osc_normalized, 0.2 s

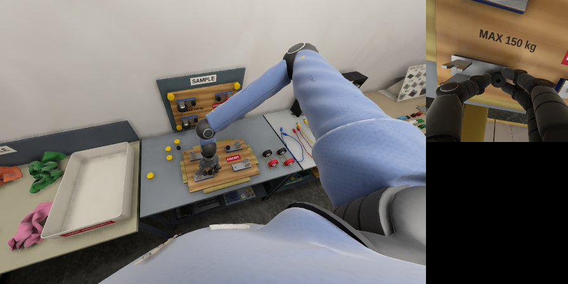R 509 -82 63, 1 0 -100, 22 -98 0, 17, tips 0 -21 176, 15 18 177, -15 19 177. Camera 131 -21 859, 60 -13 -79, -22 -98 0

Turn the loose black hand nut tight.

[0.004, -0.005, 0.003, 0.000, 0.006, -0.592, 0.97, 0.000, 0.000, 0.000, 0.000, -0.010, -0.002, 0.000, 0.000, 0.000]
